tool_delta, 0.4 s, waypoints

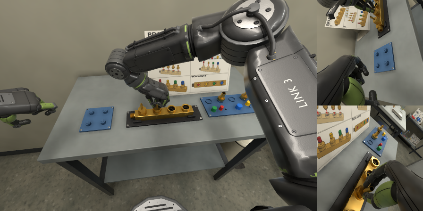R -5 384 360, 0 100 0, 99 0 17, 7, tips 14 34 125, 24 56 125, 6 57 125, -10 43 56, -22 42 51. L -366 325 245, -23 93 29, -80 0 -61, 22, tips 17 -21 106, 17 -73 107, 6 -43 74, -10 -40 66, -21 -39 60. Base. Head -7 47. Camera 1346, 0 74 68, 100 0 0

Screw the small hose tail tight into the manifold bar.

R500501501501499419536t501483499i500519500m500519500r500497505l501498505 L500500500500500500501t500500500i500500500m500500499r500500500l500500500 B500500500 E500500
